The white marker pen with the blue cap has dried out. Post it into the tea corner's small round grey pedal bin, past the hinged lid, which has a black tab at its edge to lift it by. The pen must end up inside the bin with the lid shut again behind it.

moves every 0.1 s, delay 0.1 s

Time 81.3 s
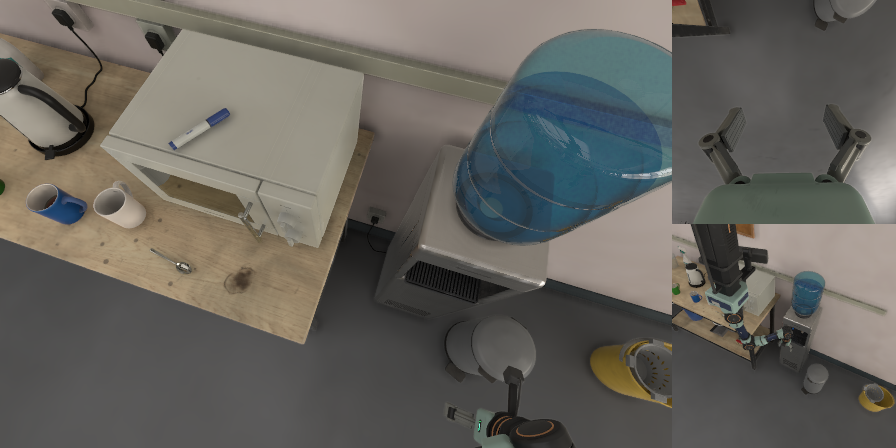C569 R563682216500600500595500469096e493646193

hold
B500504506
B501514521
B502526538
B502534551
B502537555
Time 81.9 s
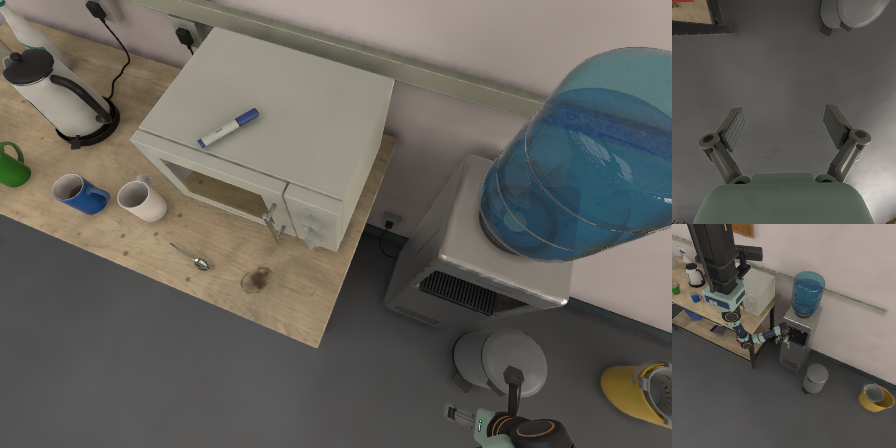C569 R563682216500600500595500469096e493646193

B502533550
B502524536
B501511517
hold
hold
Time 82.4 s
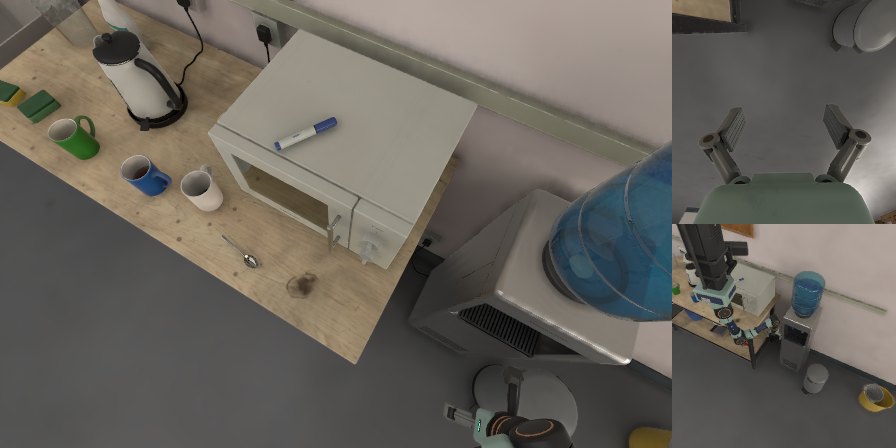C569 R562682216500600500595500469096e493646193

hold
hold
hold
hold
R499494508502501497497
R497486518504502494491
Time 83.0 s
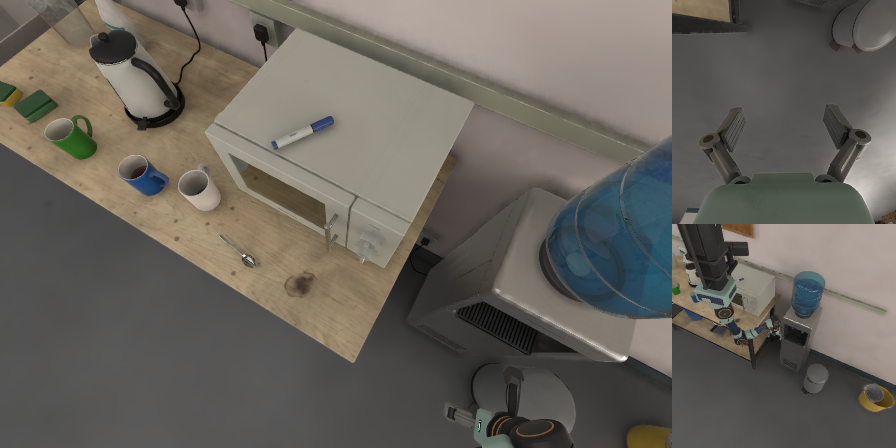C569 R563682217500600501595500468096e492646193

R495478528506504491500
R496471536508505488491
R496467540510506488500
R496465540512506489492
R496463540513505490500
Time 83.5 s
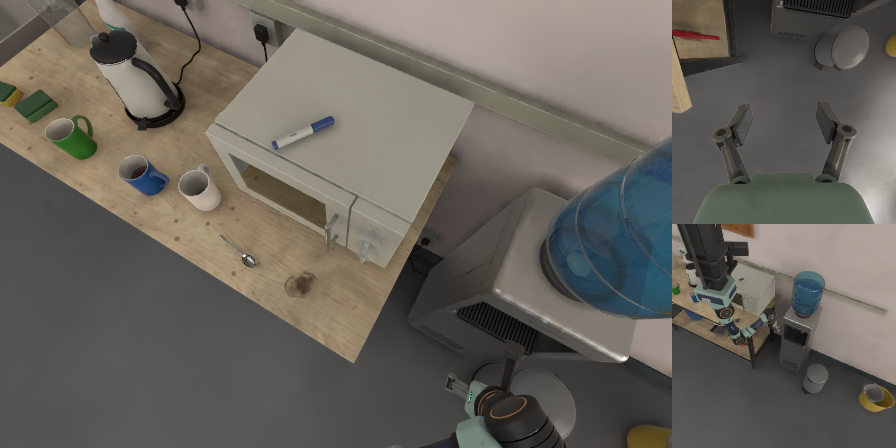C569 R560668234520597513590487459079e488646194

R495462540514504491491
R496463539514504492500
R496462540515504494492
R495461541516504495500
R493462540515503497500
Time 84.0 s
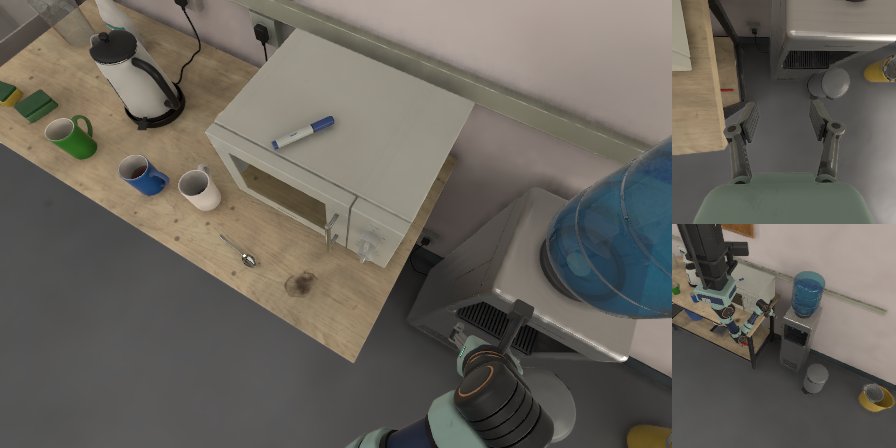C569 R558647256536587534584485448061e491645200

R492464539514503499500
R491463541514503500500
R488464541513502502500
R487467541512502503500
R485468543511502505500
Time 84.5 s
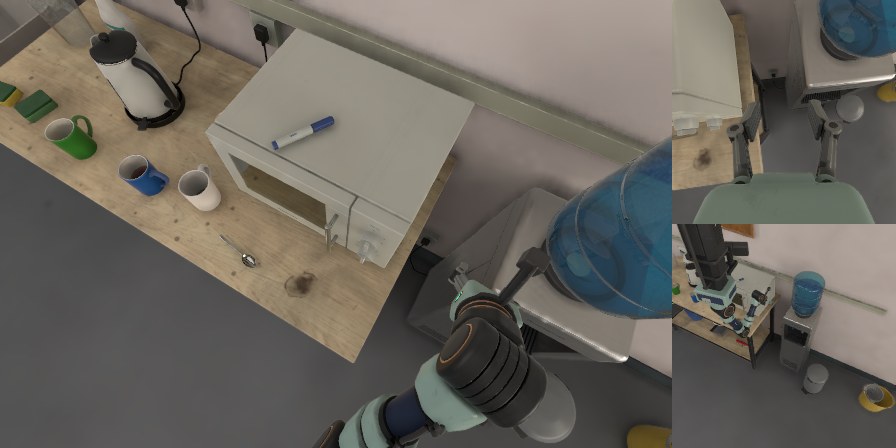C569 R552627278539576552581499441061e498641212

R482471541509502507500
R478472543508502508500
R476477542507501509500
R473480543506501511500
R472484541504502511500
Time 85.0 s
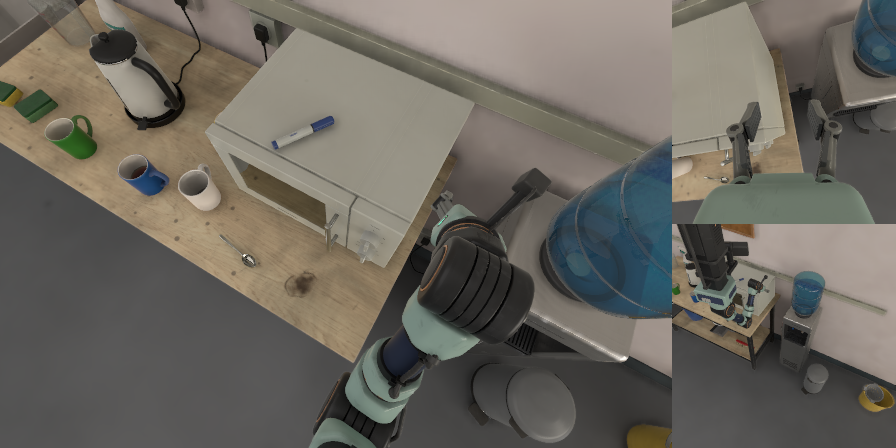C569 R541612301531572562577519439061e502633230

R468487542502502511500
R465491541500502512500
R463496539499502512500
R462501537498502512500
R460506535495503511500
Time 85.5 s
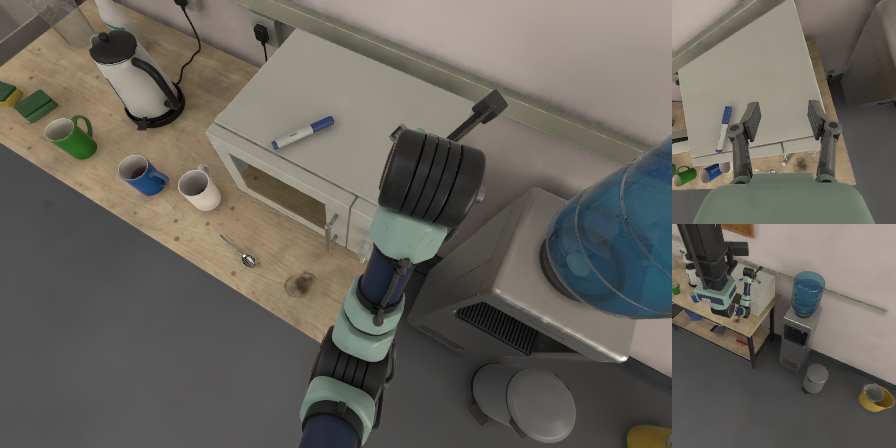C569 R522607324518577561567535435061e497623246

R459510534493503511500
R458514531491503510500
R458518527489503509500
R459520524487503508500
R464520520485503507500
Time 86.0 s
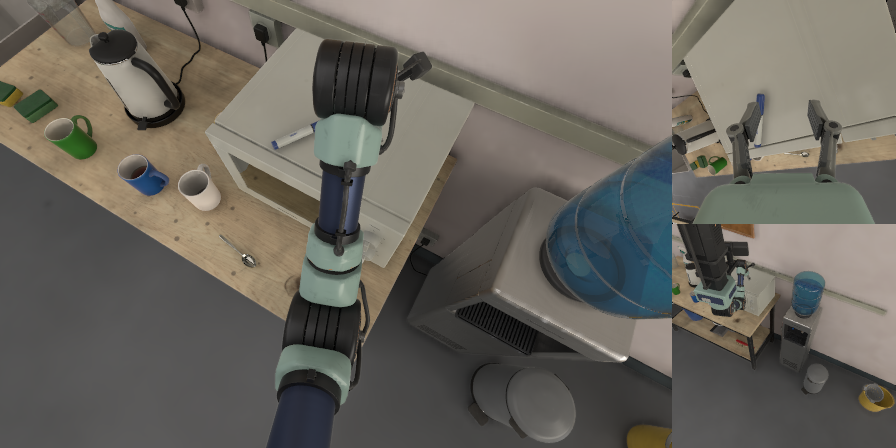C569 R500614341507589546556535425061e487612259

R471519515483503505500
R476517510482502503500
R480515507483502502500
R483513507484502502500
R486511506486501502500
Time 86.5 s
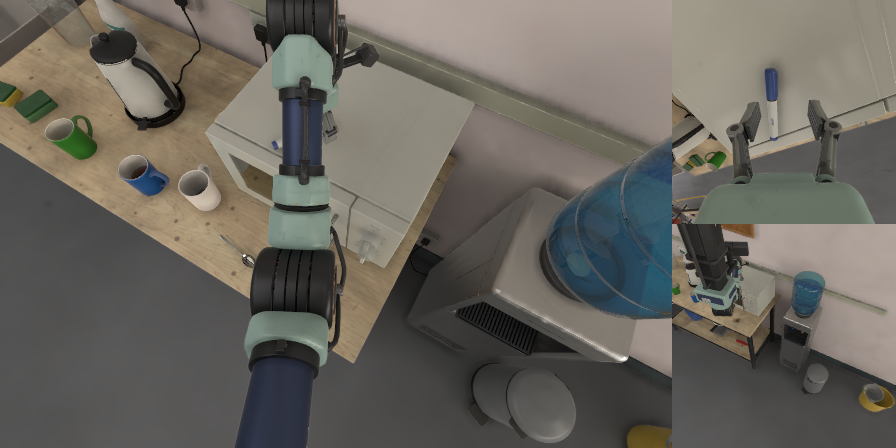C569 R485623348502599515549512414061e481594270

R489508504490501501500
R492506502493501501500
R495503501496500501500
hold
R499501500500500500500
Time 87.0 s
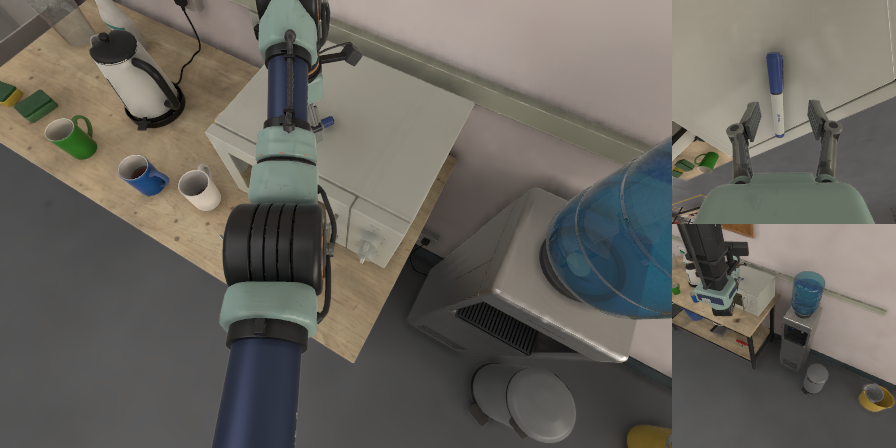C569 R480626349500600500548500412061e480583274

hold
hold
R499505501500500500493
R497510502500500500487
R495513503500501500500
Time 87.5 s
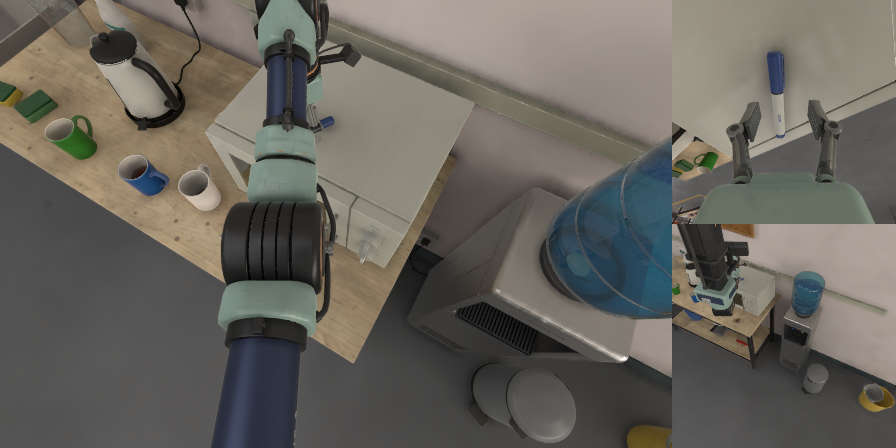C569 R480628350500600500548500412057e479583274

R496512503500501500494
R497509502
R498507501
hold
hold
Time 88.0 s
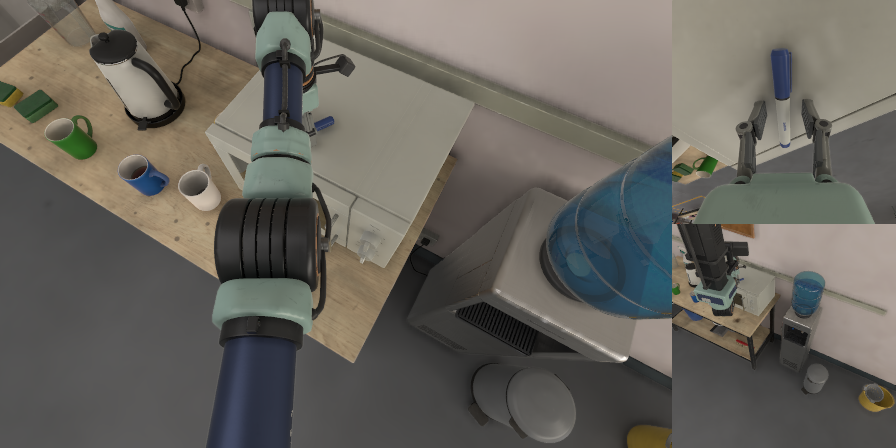C569 R478633351500600500547500412046e478582275

R500500501500500500460
R500500501500500500460
R501500500500500500460
hold
hold
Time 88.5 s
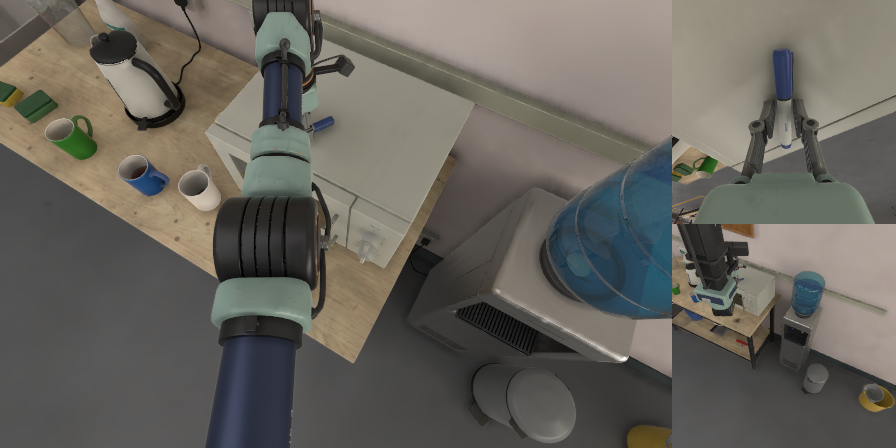C569 R478633351500600500547500412016e479581275

hold
hold
hold
R500490500
R500478499501500500500
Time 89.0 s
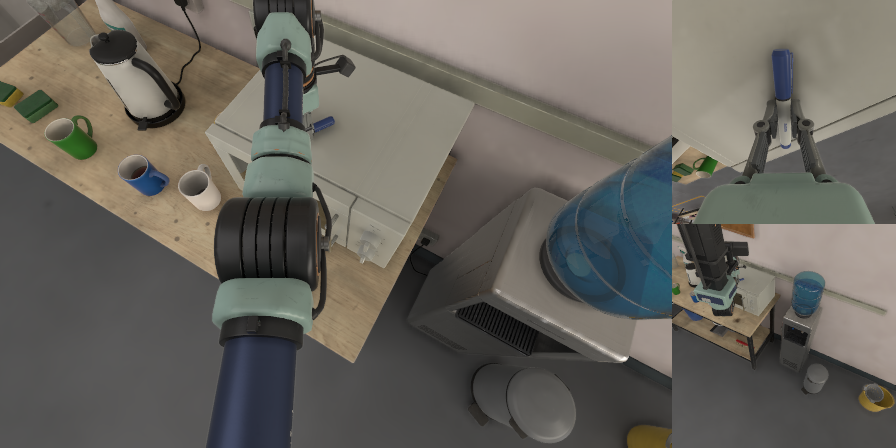C569 R478632351500600500547500412015e479581275

R502466498503501500500
R506463494506501501500
R511472491511501502500
R514487487515502503500
R515495484517502503500
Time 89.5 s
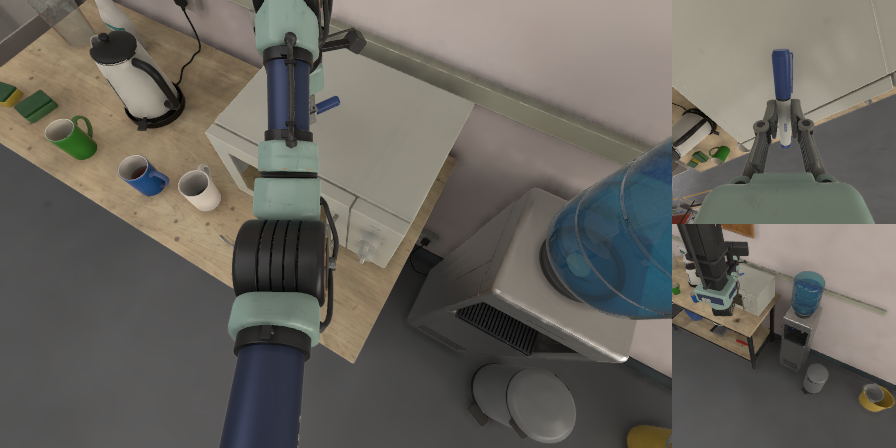C569 R482617347498598517545516412015e482595269

R515495484517502503500
R515495484517502502500
R516495484518503503500
R518495481517503503500
R522494476517503503500
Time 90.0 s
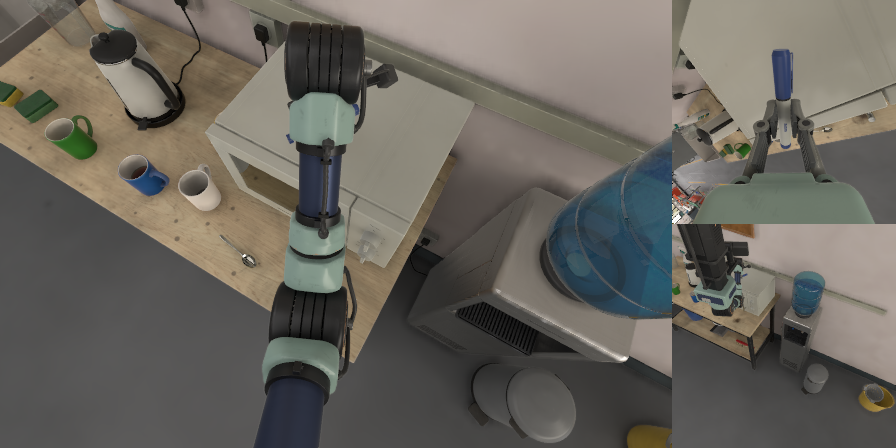C569 R491614338494587549540547421015e487617255

R526493468515503504500
R531493460513504505500
R531496457511505504500
R530499456510505503500
R527503456508505503500
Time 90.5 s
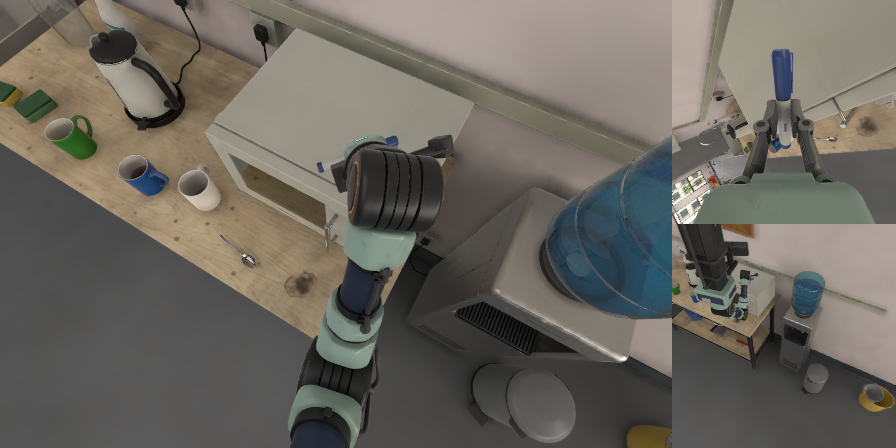C569 R506611317494572569530567433015e495632235

R527508453506506503500
R523513454503506503500
R522517453501506503500
R519522454499506503500
R517526455497507504500
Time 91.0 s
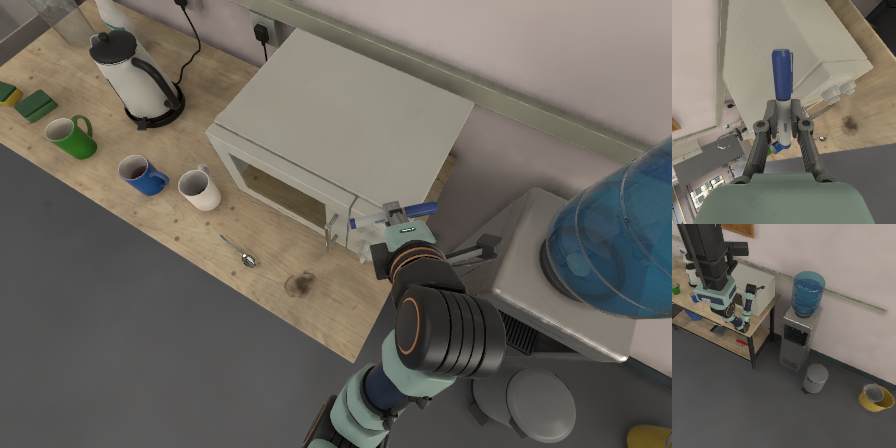C569 R519618291498567574519573434015e495642212

R515529457495507505500
R513531458494506506500
R511535458493506508500
R509537459493506509500
R507539461493506509500
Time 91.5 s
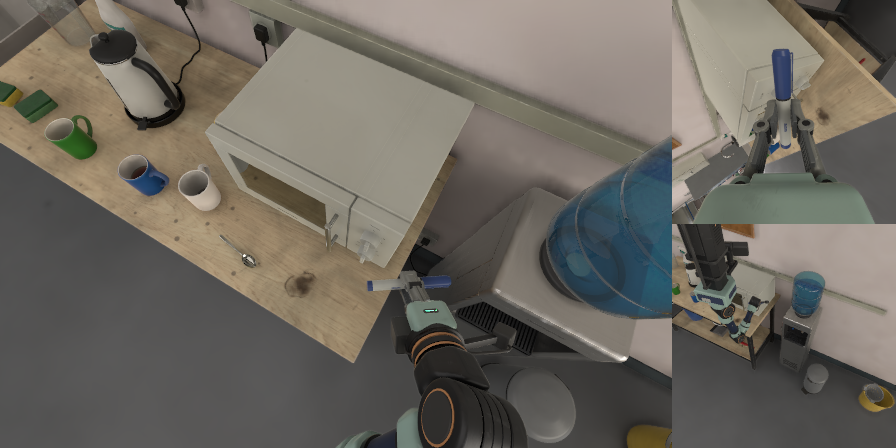C569 R525635268496573568502568427015e485646194

R506540462495505507500
R504540463498505504500
R503541465500505501500
R502543465501505499500
R502543466502505498500
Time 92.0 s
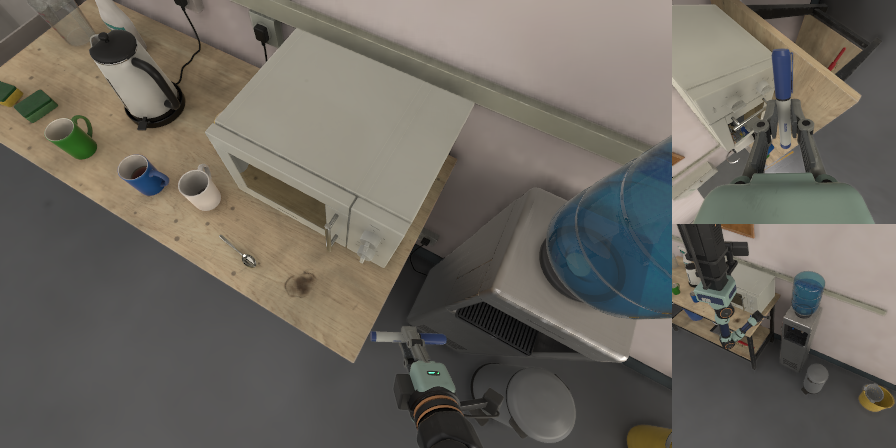C569 R527657249497574567491566426015e465645183

R501544466502505497500
R500545467502505497500
R498545468502505497500
R497545469502505497500
R496544469502504497500
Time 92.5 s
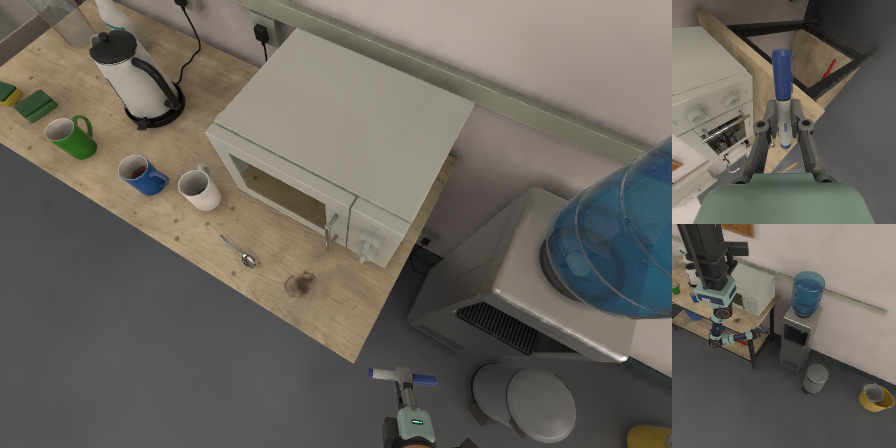C569 R527680231507570571488572431015e446641188

R496541472502504497500
R496535477502503497500
R496528482501502498500
R498519487500502499500
R499512492500501499500
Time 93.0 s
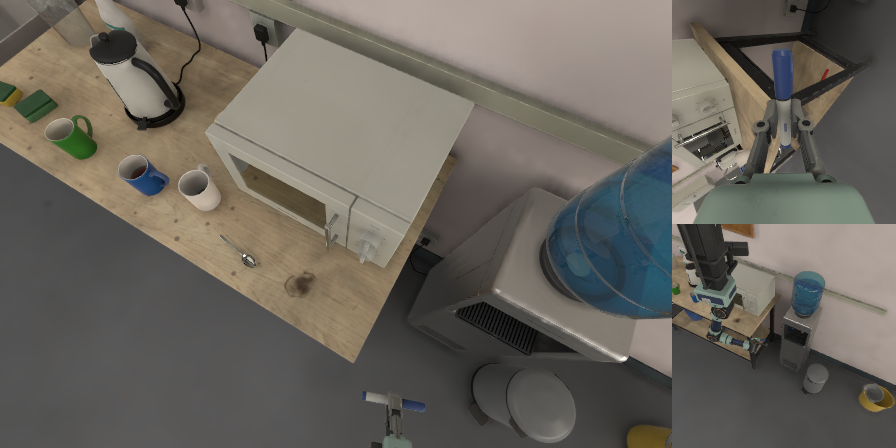C569 R525697220514566574488575435015e446640199

R499506496
R499502499500500500500
hold
R500500500
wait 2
R501500499
hold
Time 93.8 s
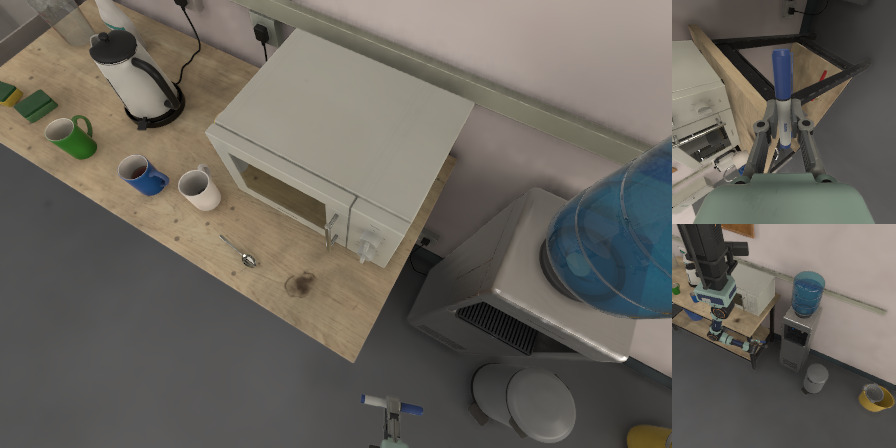C569 R525699218514566574488575435015e447640200

hold
hold
hold
B502496496
B507489488
B512482480
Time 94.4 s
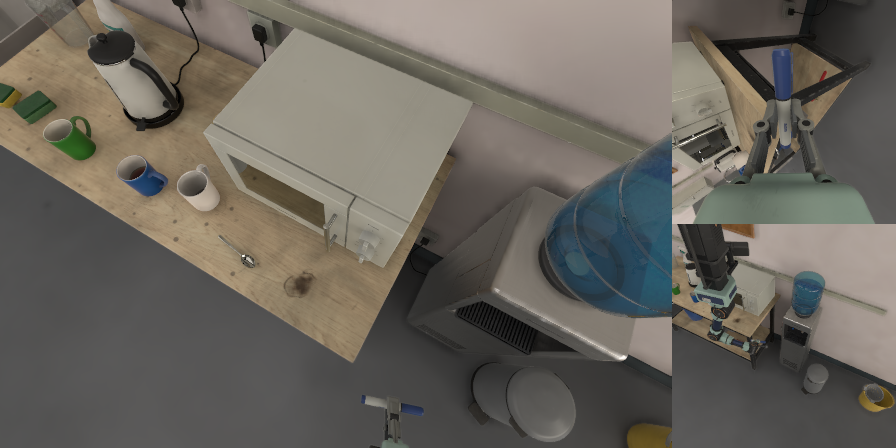C569 R525699218514566574488575435015e447640200

B517474472
B521468465
B524462458
B527457453
B530451447
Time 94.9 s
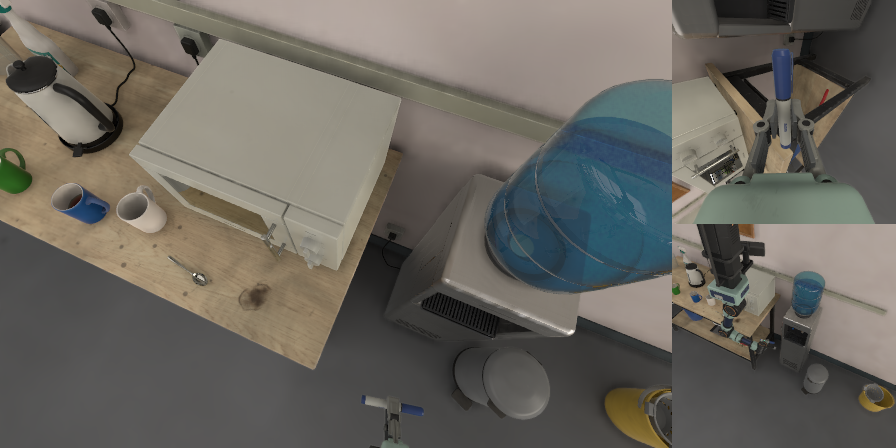C569 R525699218514566574488576436015e447640200

B533447443
B535444439
B535443439
B535442437
B535442437
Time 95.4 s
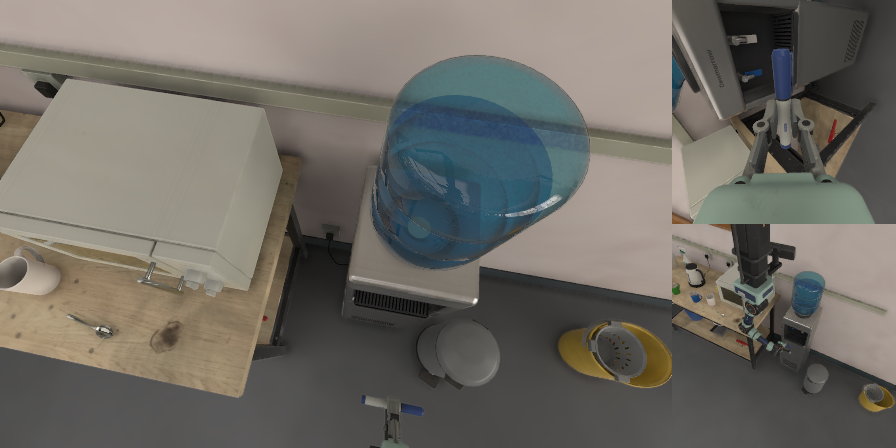C569 R525699218514566574488576436015e447640200

B536441436
B534445440
B532448443
B529452448
B527455452
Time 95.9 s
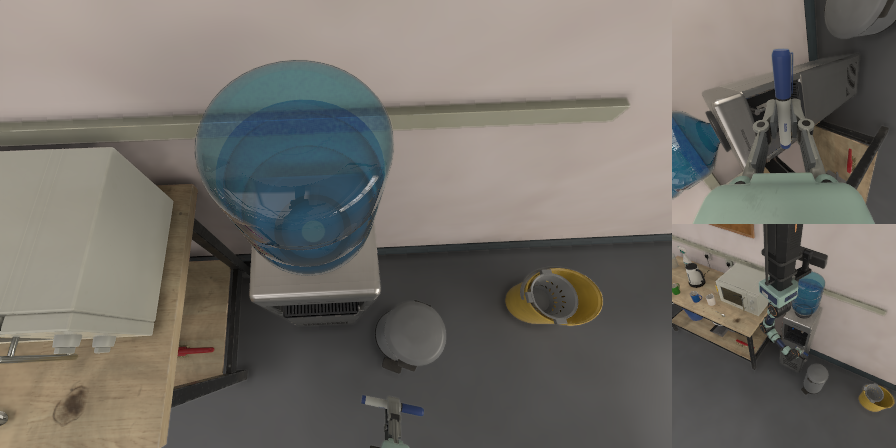C569 R525699218514566574488576436015e447640200

B524462459
B521468464
B517475472
B512482480
B507489488
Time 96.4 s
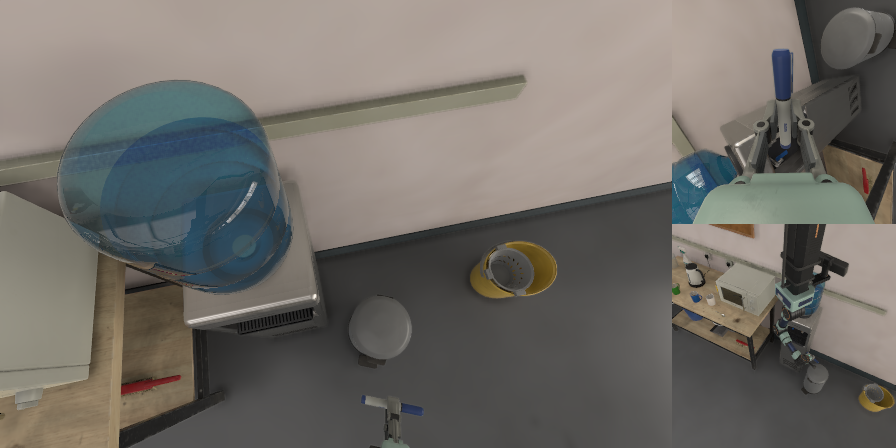C569 R525699218514566574488576436015e447640200

hold
hold
hold
hold
hold
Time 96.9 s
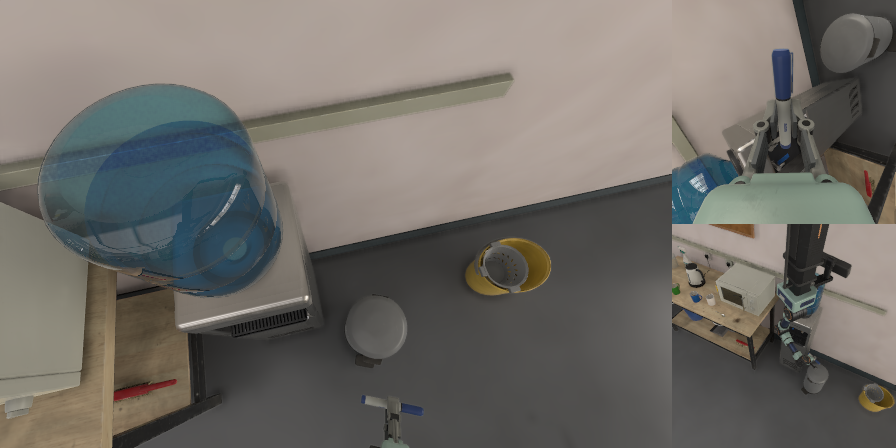C569 R525699218514566574488575435015e447640200

hold
R500501500
R500503500e500503500
R500506500e500507500
R500510500e500511500
R500513500e500513500
R500516500e500516500
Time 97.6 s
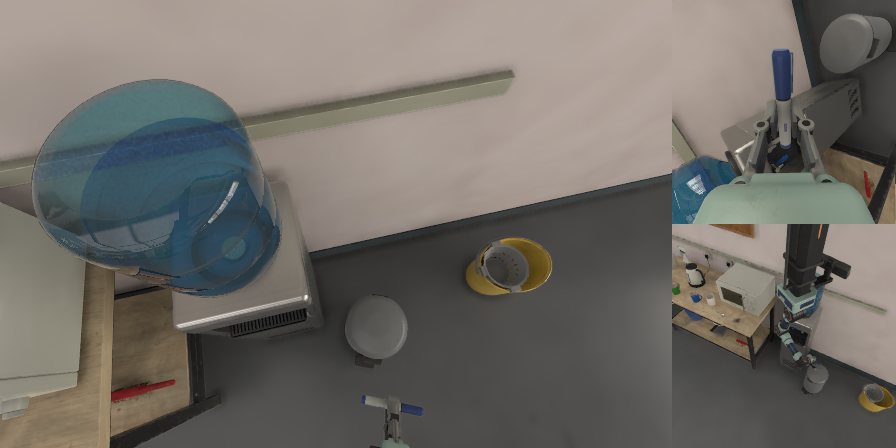C569 R525699218514566574488575435015e447640200

R500519500e500519500
R500522500e500521500
R500523500e501521500
R500525500e501521500
R500522500e500521500
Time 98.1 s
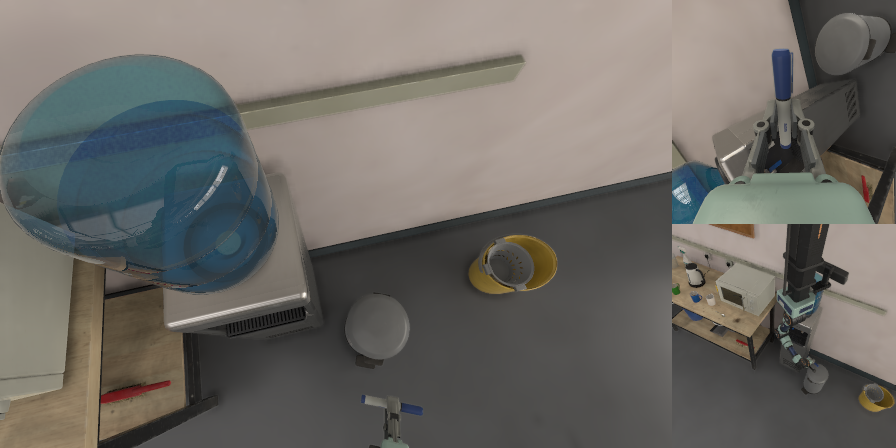C569 R525700218514566574488576436015e447640200

R500521500e500521500
R500520500e500520500
R500520500e500520500
R500520500e500521500
R500520500e500521500
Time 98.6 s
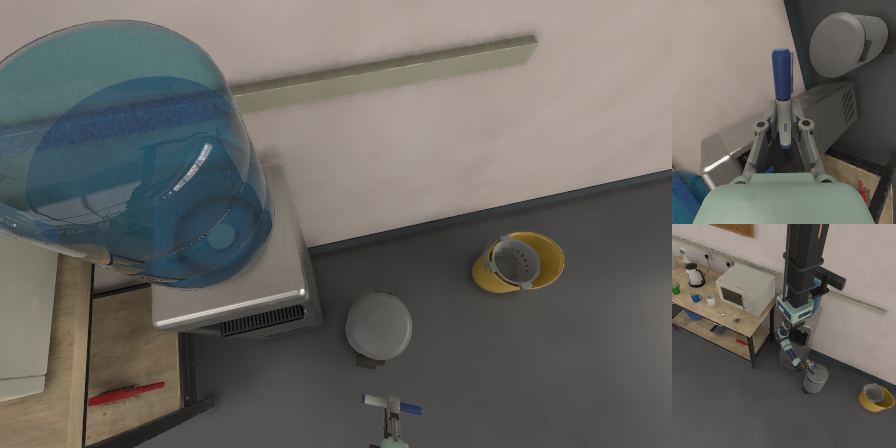C569 R525700218514566574488575435015e447641200

R500522500e500521500
R500520500e500520500
R500518500e500520500
R500520500e500520500
R500521500e500520500
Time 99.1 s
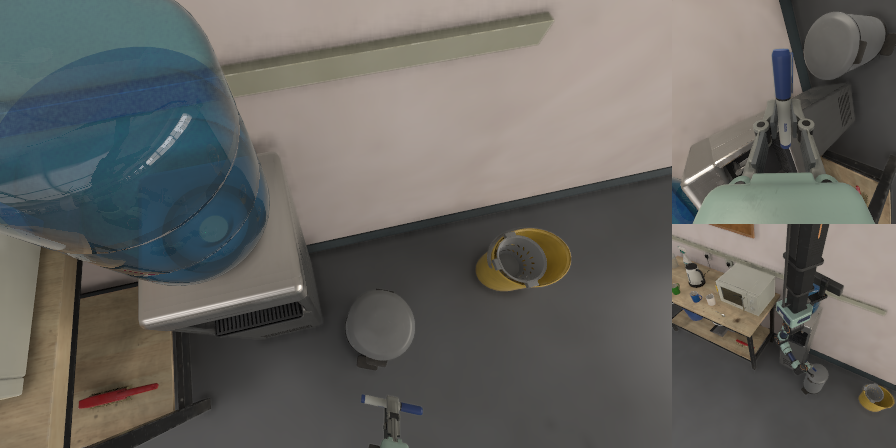C569 R525700218514566574488575435015e447641200

R500520500e500520500
R500519500e500520500
R500519500e500520500
R500519500e500520500
R500522500e501521500
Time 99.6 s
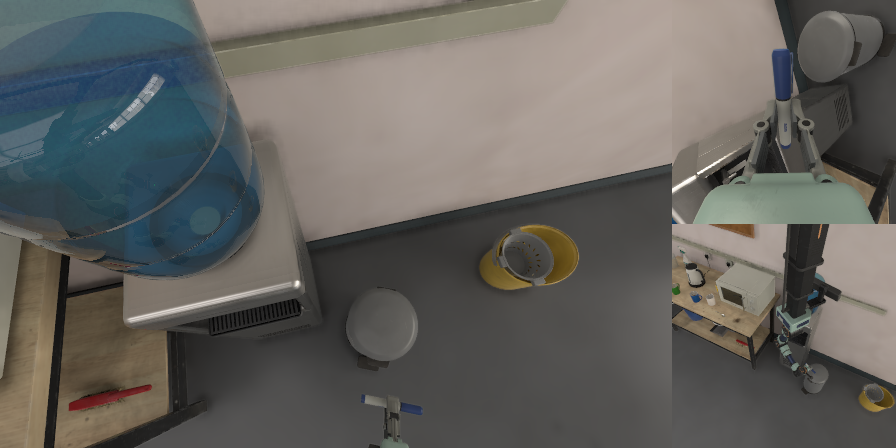C569 R525700218514566574488575435015e447642200

R500521499e500520500
R500519499e500520500
R500519500e500520500
R500519500e500520500
R500521500e500521500
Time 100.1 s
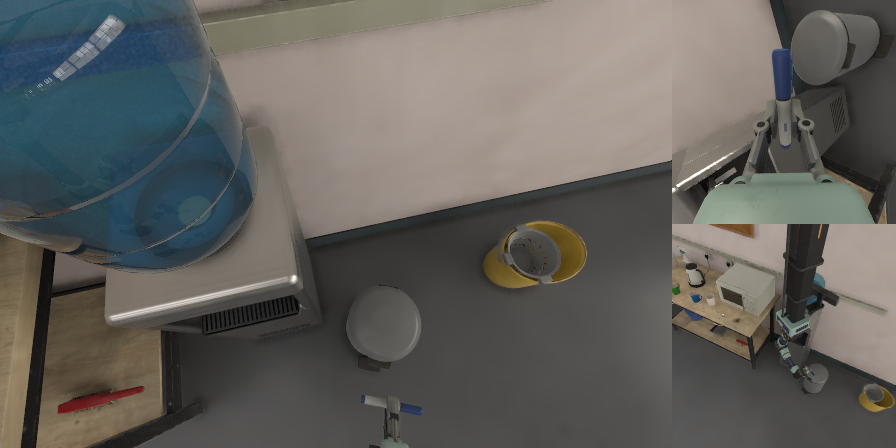C569 R525700218514566574488575435015e447641200

R500522500e500521500
R500521500e500521500
R500520500e500521500
R500520500e500521500
R500521500e500521500
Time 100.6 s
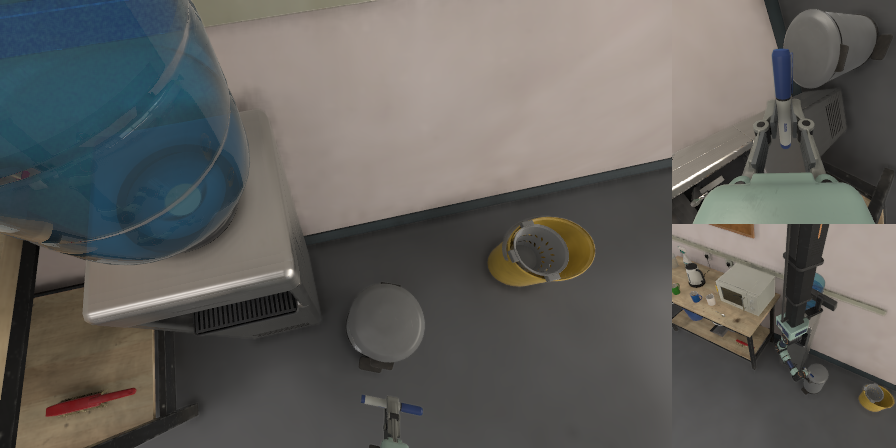C569 R525700218514566574488575435015e447642200

R500520500e500520500
R500520500e500520500
R500520500e500521500
R500521500e500521500
R500521500e500521500
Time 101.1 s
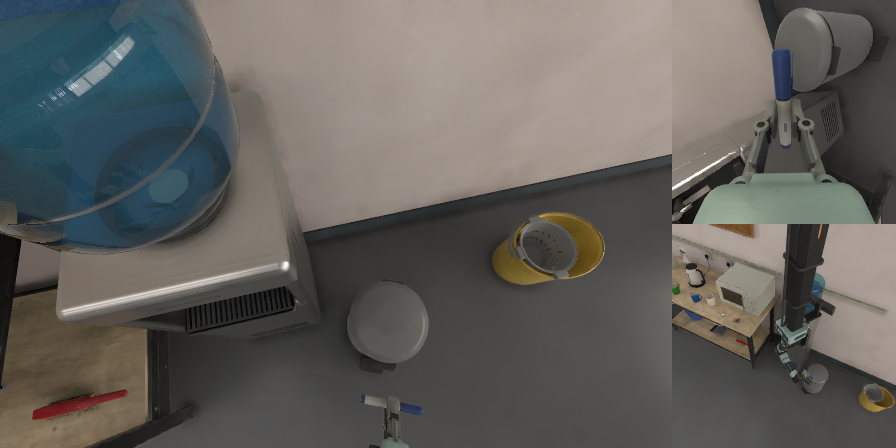C569 R525700218514566574488575435015e447640200

R500520500e500520500
R500519500e500520500
R500520500e500520500
R500519500e500520500
R500516500e499520500
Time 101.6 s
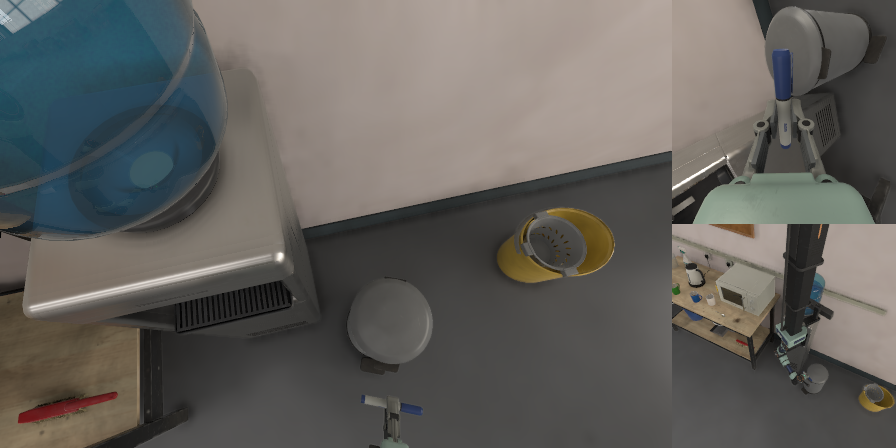C569 R525700218514566574488575435015e447641200

R500512500e499518500
R500509500e499512500
R500506500e500506500
R500504500
R500502500
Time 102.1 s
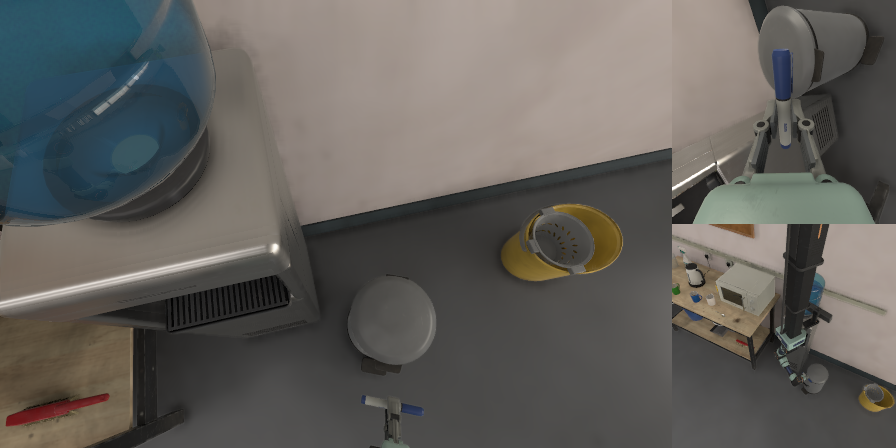C569 R525698218514566574488575435015e447640200

hold
hold
R500502500
R500508500e500508500
R500515500e500516500
R500519500e499521500
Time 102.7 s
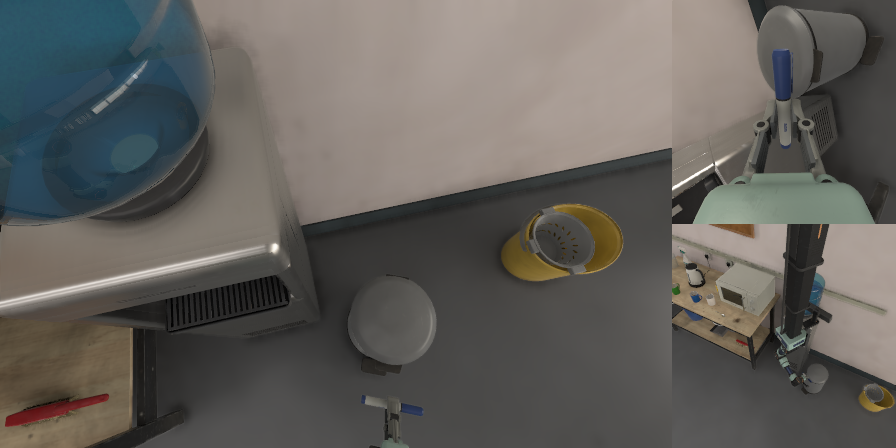C569 R525699218514566574488575435015e447641200

R500517500e500518500
R500510500e500511500
hold
hold
hold
